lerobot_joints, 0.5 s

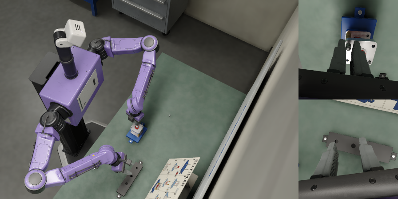R joints 104 79 64 134 41 66 32, 473 -245 136, 51 14 -85, 26 -97 0, 41. L joints 105 26 66 116 72 82 138, 383 35 102, 0 0 -100, 96 -26 0, 14. Torso joints 814. Base. Camera 706 -690 1775, -16 47 -87, 92 38 4
{"right_j1.pos": 104.0, "right_j2.pos": 78.6, "right_j3.pos": 64.2, "right_j4.pos": 133.6, "right_j5.pos": 41.3, "right_j6.pos": 66.0, "right_j7.pos": 31.7, "right_grip.pos": 43, "left_j1.pos": 104.7, "left_j2.pos": 25.6, "left_j3.pos": 66.4, "left_j4.pos": 116.1, "left_j5.pos": 71.7, "left_j6.pos": 81.6, "left_j7.pos": 138.2, "left_grip.pos": 15, "t1.pos": 814.4, "forward.pos": 0.0, "left.pos": 0.0, "turn_left.pos": 0.0}

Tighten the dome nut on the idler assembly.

{"right_j1.pos": 103.9, "right_j2.pos": 78.6, "right_j3.pos": 64.2, "right_j4.pos": 133.6, "right_j5.pos": 41.3, "right_j6.pos": 66.0, "right_j7.pos": 31.7, "right_grip.pos": 43, "left_j1.pos": 104.7, "left_j2.pos": 25.6, "left_j3.pos": 66.4, "left_j4.pos": 116.1, "left_j5.pos": 71.7, "left_j6.pos": 81.5, "left_j7.pos": 138.3, "left_grip.pos": 0, "t1.pos": 814.3, "forward.pos": 0.0, "left.pos": 0.0, "turn_left.pos": 0.0}
